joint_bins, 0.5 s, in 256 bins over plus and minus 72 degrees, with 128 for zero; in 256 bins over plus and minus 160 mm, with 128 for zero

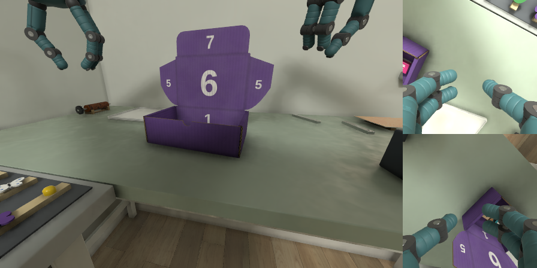R joints 122 62 -72 97 111 -84 -68, 514 -81 1011, 3 25 -97, -68 72 17, 30, tips 0 -24 145, 12 22 146, -12 23 147. L joints 90 101 -46 117 104 -97 -21, 431 364 989, 8 5 -100, -44 90 1, 30, tips 0 24 146, 12 -24 146, -12 -23 147. Torso joints 395. Base. Head 17 21. Camera 186 27 960, 90 27 -35, 29 -96 0

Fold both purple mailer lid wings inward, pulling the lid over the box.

127 124 131 119 128 126 106 60 128 128 128 128 128 128 128 128 128 133 127 125 118 132 128 84 61 128 128 128 128 128 128 128 128 128 128 128 128 128 128 128
